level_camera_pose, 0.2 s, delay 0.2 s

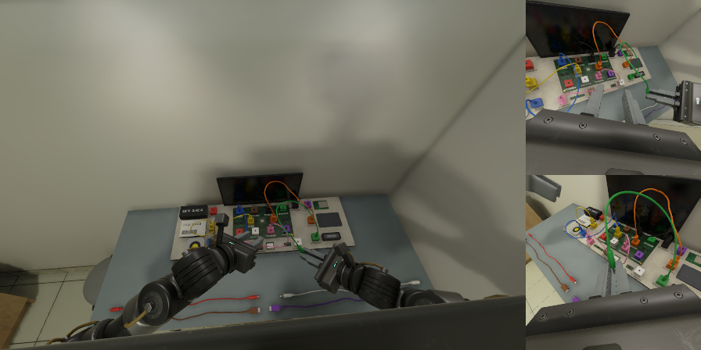R 128 651 210, -64 54 55, 61 -7 79, 10. L -28 574 227, 47 66 58, 86 -20 -46, 34. Base. Head -5 52. Camera 827, 0 79 62, 100 0 0
R532663302436554555561493579010 L493644307547566558586480454034 B500500500 E500500

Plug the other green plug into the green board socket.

R524657306433537564570502572000 L495644307553565555583474451034
